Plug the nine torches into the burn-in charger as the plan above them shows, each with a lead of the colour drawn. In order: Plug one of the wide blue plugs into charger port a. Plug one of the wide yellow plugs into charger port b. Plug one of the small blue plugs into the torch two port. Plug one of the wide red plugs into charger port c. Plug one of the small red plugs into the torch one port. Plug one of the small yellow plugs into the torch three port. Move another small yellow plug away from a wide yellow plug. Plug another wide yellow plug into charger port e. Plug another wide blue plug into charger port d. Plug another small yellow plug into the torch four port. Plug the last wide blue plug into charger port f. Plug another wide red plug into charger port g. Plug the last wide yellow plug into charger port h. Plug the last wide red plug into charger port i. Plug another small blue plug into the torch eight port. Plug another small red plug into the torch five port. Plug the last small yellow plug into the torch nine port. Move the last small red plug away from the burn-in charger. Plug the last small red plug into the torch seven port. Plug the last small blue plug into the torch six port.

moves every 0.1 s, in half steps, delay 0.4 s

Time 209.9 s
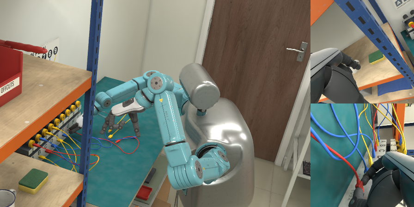C528 R437782691437576513472493404004t521533606i518559609m506545563e530726745 L496684543499600500600501507072t515512623i516395624m506456574e549690506

R493502506
R499502504
R506502500
R514502497
R517502494t500519489i504481487
R515500495t499515492i503484490m500500499
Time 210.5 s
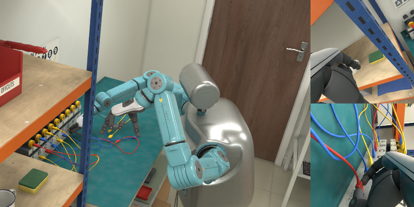C528 R437782692436576513472493404004t520533606i518559609m506545563e530726745 L496684543499600500600500507072t515512623i516395624m506456574e549690506

R508500497t498511494i502488492
Rt499510495i502489493
hold
hold
R499502497501500498500
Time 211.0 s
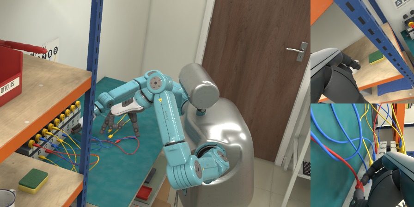C528 R440782691436576513472493404004t519533607i519559609m506545562e532726746 L496684543500600500600500507072t515512623i516395624m506456574e549690506

R497502497504502495500
R494500498505502493500
R492498499505502493500
R491500501504502495500
R490500503
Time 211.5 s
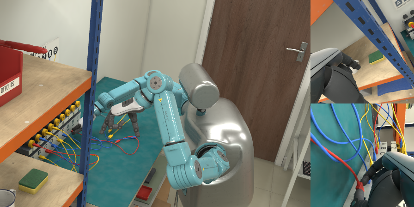C528 R440783691437576513472493404005t518533607i518559609m506545562e532726746 L496684543500600500600500507072t515512623i516395624m506456574e549690506

hold
R497500501
hold
hold
R500500500503500499500
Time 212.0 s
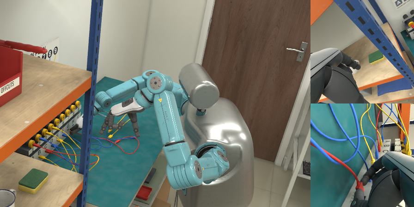C528 R438783691441579517470498405005t518533607i518559609m506545562e529725744 L496684543500600500600500507072t515512623i516395624m506456574e549690506

R500500500504500500500
R500500500503500499500
hold
hold
R498500499
R496500500
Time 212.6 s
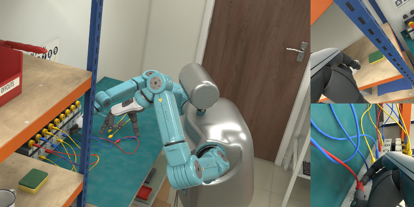C528 R438783691441578518470500404005t518533607i518559609m506545562e529725744 L496684543500600500600500507072t515512623i516395624m506456574e549690506

R495502502
R497502503
R495500502
R494502504t500512494i503487492m500500501
R492502503t500514493i503485491
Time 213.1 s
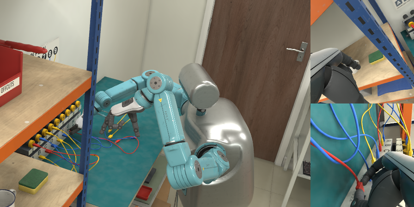C528 R437783691441579518470500404005t518533607i518559609m506545562e529725744 L496684543500600500600500507072t515512623i516395624m506456574e549690506

R494502504t500516492i501484490
Rt501518490i499483488
Rt502520489i502481487
Rt502521488i502480486
hold
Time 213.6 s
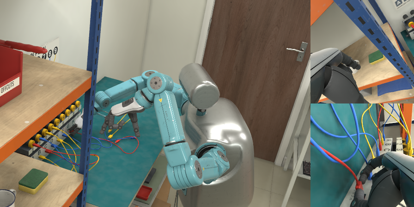C528 R437783691441579518470500404004t518533607i523558608m506545562e528725743 L496684543500600500600500507072t515512623i516395624m506456574e549690506

hold
R493500506502500505500
R491500507505498509500
hold
hold
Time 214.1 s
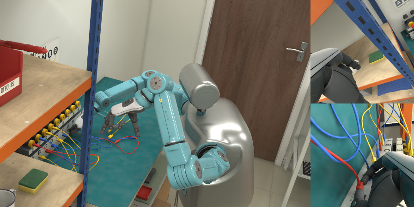C528 R437783691441579518471500404005t518533607i519559608m506545563e528725743 L496684543500600500600500507072t515512623i516395624m506456574e549690506

hold
R490500509504500506500
R488502508506500511500
R488502508505500509500
hold
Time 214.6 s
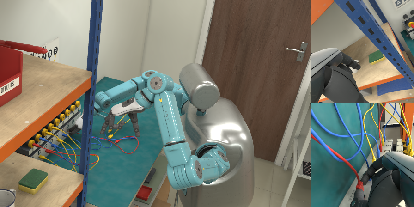C528 R437783691438576519472501404005t518533607i519559608m506545563e529725743 L496684543499600500600501507072t515512623i516395624m506456574e549690506

hold
R486500509502500501500e493490495
R485500511
R485498511502500501500
hold
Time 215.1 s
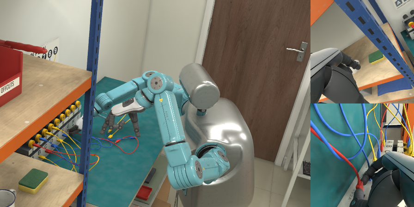C528 R437783691435573521472503404005t519533607i519559608m506545563e529726744 L496684543499600500600501507072t515512623i516395624m506456574e549690506

hold
hold
R490506509
hold
hold
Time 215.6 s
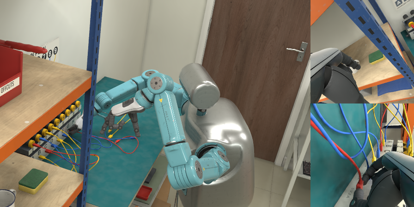C528 R436782691435573521473504404005t519533607i519559608m506545563e528725743 L496684543499600500600501507072t515512623i516395624m506456574e549690506

R489506511497498503500
R487508512494496504500
hold
R487506510497500501500
R490504509499500502500
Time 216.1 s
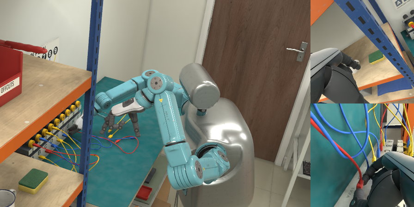C528 R436782692435573521473504404004t519533606i519559608m506545563e528725743 L496684543499600500600501507072t515512623i516395624m506456574e549690506

hold
hold
hold
R488506508499500502500
R486506509497500503500
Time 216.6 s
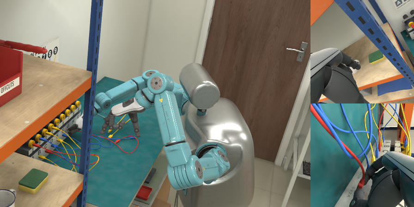C528 R435783692433572517475500403004t519533606i519559608m506545563e529725744 L496684543499600500600501507072t515512623i516395624m506456574e549690506

hold
hold
hold
hold
hold
hold
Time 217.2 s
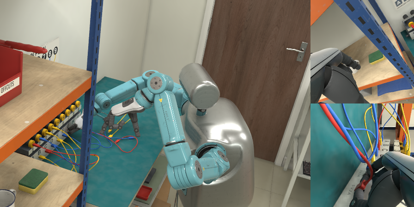C528 R434783693432572516475498403004t519533607i519559608m506545563e529725744 L496684543500600500600500507072t515512623i516395624m506456574e549690506

hold
hold
Rt502522487i504480487
R500500500
R507500499
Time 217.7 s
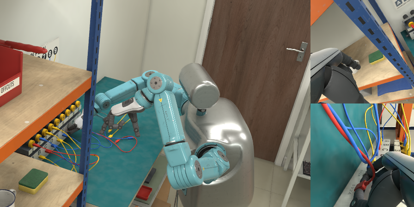C528 R434783693432572516475498403005t519532607i519559608m506545563e529725744 L496684543500600500600500507072t515512623i516395624m506456574e549690506

R513500494
R520502493t501520488i504482488
R519500495t501516491i503485491m500500499
R514500497t500512494i502489494
R508500497t501511494
Ri502490494
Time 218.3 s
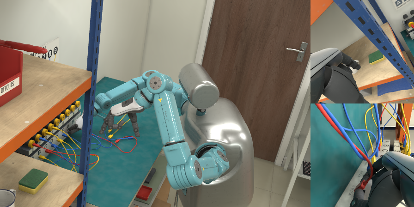C528 R435783692432571516475498403004t519533607i518559608m506545563e530725745 L496684543500600500600500507072t515512623i516395624m506456574e549690506

Rt501511494
hold
hold
R506502502
R511504504500502500500
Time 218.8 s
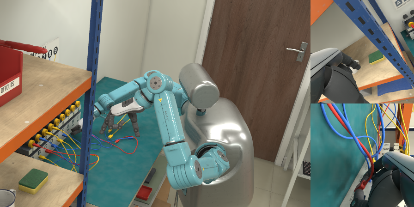C528 R438783691432571516475498403005t518532607i518559608m506545562e532726746 L496684543500600500600500507072t515512623i516395624m506456574e549690506

R519506507501504498500
R525508508501506498500
R527512509501506498500
R522518509501508496500
R515522506501506496500
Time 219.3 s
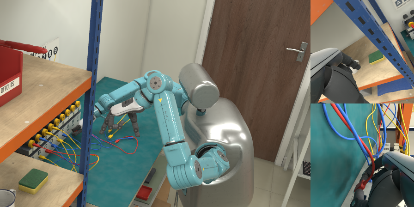C528 R439784692432571516475498403004t518533607i520559608m506545562e533726746 L496684543500600500600500507072t515512623i516395624m506456574e549690506

R507524503501504498500
R504520501
R503514499501502498500
R500512500t502513493i501488493m500500501
Rt502515492i501486492
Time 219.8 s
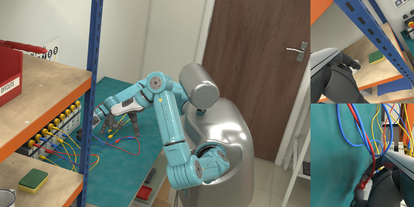C528 R445787694435573521469500405004t518533607i520559608m506545562e537729749 L496684543500600500600500507072t515512623i516395624m506456574e549690506

R497506501500500500500t502517491i501484491
Rt502518490i501482489
Rt503520488i502481487
R500500500t503521487i502480486
R500500500i503480487
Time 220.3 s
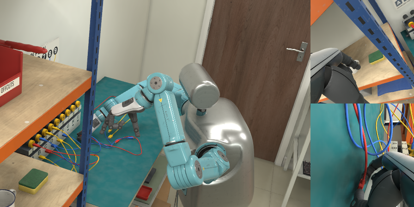C528 R446790694436573522468500405004t518533607i520559608m506545562e537730749 L496684543500600500600500507072t515512623i516395624m506456574e549690506

hold
hold
Rt502520488i503482488
Rt501509495i501491495
Rt500499500i500499500
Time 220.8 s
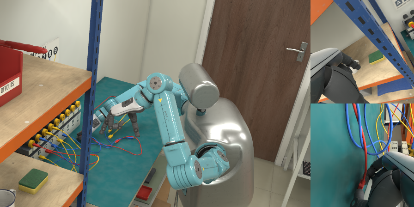C528 R446790694436573522468500405004t518533607i519559608m506545563e537730749 L496684543500600500600500507072t515512623i516395624m506456574e549690506

Ri500501500
Rt500498500i500502500
Rt500497501i500503500
Rt500496500i500504500
Rt499492500i499509499m500499505
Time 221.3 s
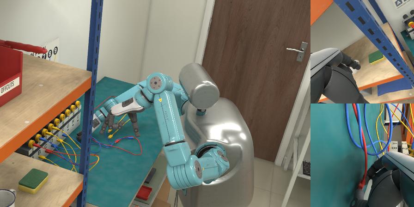C528 R446790694436573522468500405005t518532607i518559609m506545563e537730749 L496684543500600500600500507072t515512623i516395624m506456574e549690506

Rt499495500i499507499m500498507
Rt499498499m500498507
Ri499501500m500499507
Rm500500505
hold
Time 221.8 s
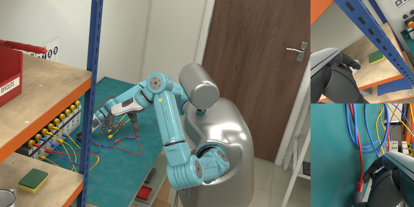C528 R446790694436573522468500405015t518526607i518566608m506545565e537730749 L496684543500600500600500507072t515512623i516395624m506456574e549690506

R500494500
R500488500
R503476499
R505466498
R505466498
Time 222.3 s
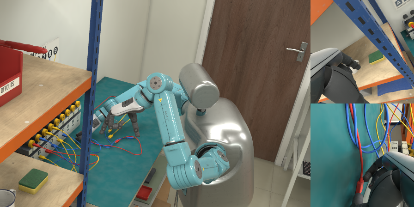C528 R446790694436573522468500405016t517525606i517569608m506543574e537730749 L496684543500600500600500507072t515512623i516395624m506456574e549690506

R505472498
R503484497
hold
hold
R499500502
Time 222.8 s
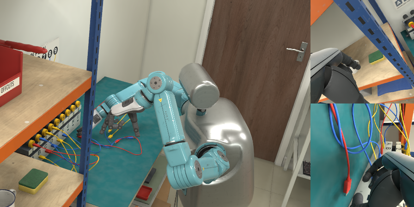C528 R447783694435573522468500405016t517525606i517569608m506543574e538728750 L496684543500600500600500507072t515512623i516395624m506456574e549690506

hold
R500500500498502499500
R500500500499506497500
R500500500498512495500
R499500497495520491500
R499500497494526487500
R497500497493530486500
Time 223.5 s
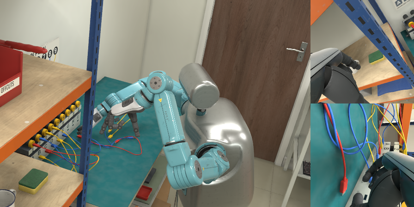C528 R447782694436573522467500405016t517525606i517569608m506543574e538727750 L496684543500600500600500507072t515512623i516395624m506456574e549690506

R499500497494528489500
R499502497495520491500
R501502498496512494500
R500500500499506497500
hold
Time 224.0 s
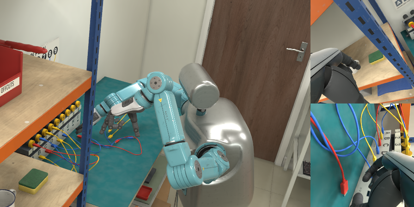C528 R447782694448580530450499413016t517525606i517569608m506543574e535728748 L496684543500600500600500507072t515512623i516395624m506456574e549690506

R500500500500500500500
R500500500
hold
R500508500
R500518500
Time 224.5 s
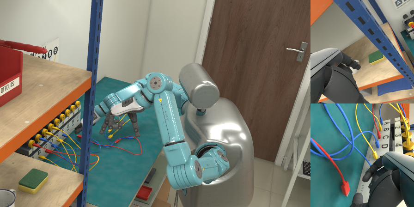C528 R448782693455583533441500419016t517525606i517569608m506543574e534729747 L496684543500600500600500507072t515512623i516395624m506456574e549690506

R500530500500502500500
R498538499500504500500
R499536497
R500528500
R502516501
hold
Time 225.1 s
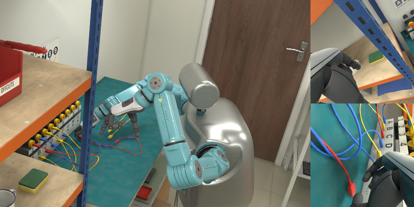C528 R448787693455583533440500420016t517525606i517569608m506543574e533730746 L496684543500600500600500507072t515512623i516395624m506456574e549690506

hold
Rt500501500i500499500
Rt500505500i500495500
hold
Ri500495500
Ri500495500
Rt500501500i500495500
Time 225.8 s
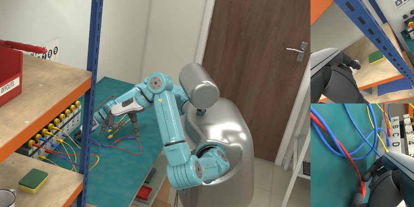C528 R448792693455583533439499420016t517525606i517569608m506543574e533733746 L496684543500600500600500507072t515512623i516395624m506456574e549690506

Rt500501500i500495500
Rt500503500i500495500
Rt500503500i500495500
Rt500501500i500499500
Rt501507496i501492495m500500499
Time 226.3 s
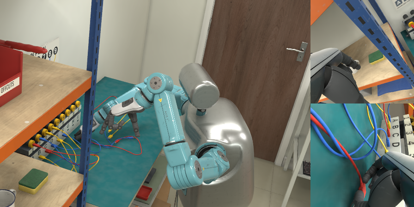C528 R448792693455583533440499420008t517530606i518563608m506543574e533733746 L496684543500600500600500507072t515512623i516395624m506456574e549690506

Rt502515492i503486491m500500497
Rt503519489i504482488
Rm500500497
Rt503520489i504481488m500500497
Rm500500497
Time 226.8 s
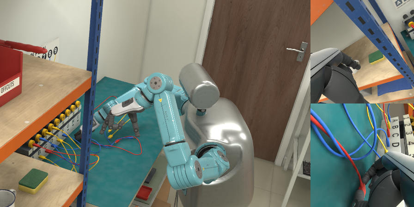C528 R448791693455583533440499420005t517532607i518560608m506543574e533733746 L496684543500600500600500507072t515512623i516395624m506456574e549690506

Rm500500497
hold
Rt502520488m500500497
hold
hold
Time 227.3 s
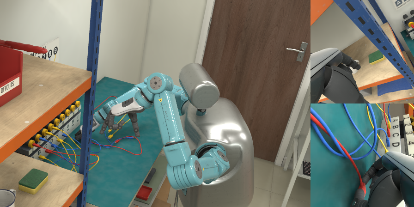C528 R448792693455583533440500420004t518533606i518559608m506544568e533733746 L496684543500600500600500507072t515512623i516395624m506456574e549690506

R500492500m500501498
R500480500
R499462497t502518489i504482488m500501498
R502454494500498500500t501514492i503485491m500501498e500476504
R505456493501492503500t501510495i502489494m500501498e504474506
R507460492505484504500t501509496i502490495
R511462489506474507500i501490495
